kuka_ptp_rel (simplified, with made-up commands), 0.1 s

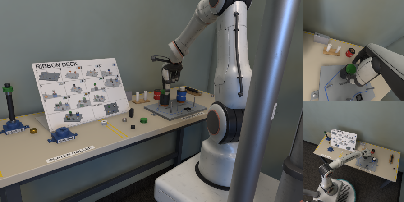R joints 30 11 111 -28 19 24, 604 -324 107, 7 -7 -100, 77 -63 10, 32, tips 21 29 177, 21 104 178, 9 62 105, -14 57 94, -30 55 84. Torso joints 428. Base. Camera -204 604 450, 67 -67 -32, -70 -71 5

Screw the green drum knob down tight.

GRIP(26.3)
SET_thumb({thumb_x 0.1, thumb_y 2.2, thumb_z 0.0})
SET_index({index_x 0.1, index_y -2.2, index_z 0.0})
